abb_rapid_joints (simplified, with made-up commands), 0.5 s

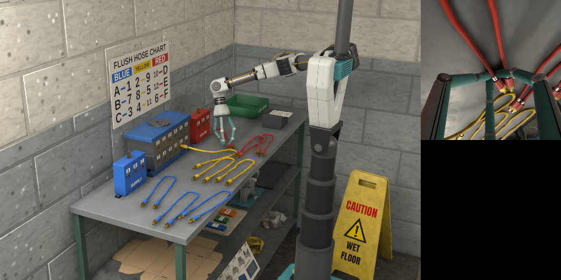R joints 72 31 -94 61 102 -79 -150, 598 -225 12, -28 21 -94, -95 3 30, 6, tips 0 -6 197, 12 9 199, -8 2 197. Torso joints 498. Base. Camera -649 1847 1027, 50 -78 -38, -84 -54 1
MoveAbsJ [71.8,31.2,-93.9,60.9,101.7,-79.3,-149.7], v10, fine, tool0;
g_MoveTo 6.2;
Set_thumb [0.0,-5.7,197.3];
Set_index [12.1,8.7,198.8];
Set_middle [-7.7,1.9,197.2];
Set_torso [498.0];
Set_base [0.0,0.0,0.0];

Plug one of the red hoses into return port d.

MoveAbsJ [71.5,31.0,-94.0,60.5,101.7,-79.3,-149.8], v10, fine, tool0;
g_MoveTo 57.8;
Set_thumb [0.0,26.3,180.3];
Set_index [-34.9,-20.3,169.8];
Set_middle [34.7,-19.6,171.2];
Set_base [0.0,-0.1,0.0];
